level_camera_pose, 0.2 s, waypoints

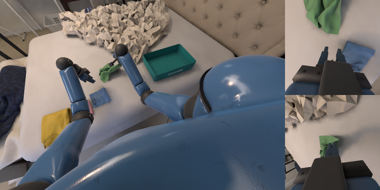R -182 547 602, -27 82 51, 79 49 -37, 2. L -393 591 453, 14 95 27, 65 11 -75, 29. Base. Camera 691, 0 88 47, 100 0 0
R454637401473582551579549463002 L402648363514595527565511425029 B500500500

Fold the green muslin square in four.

R454637401473582551580548463000 L407650367513597521545513412029
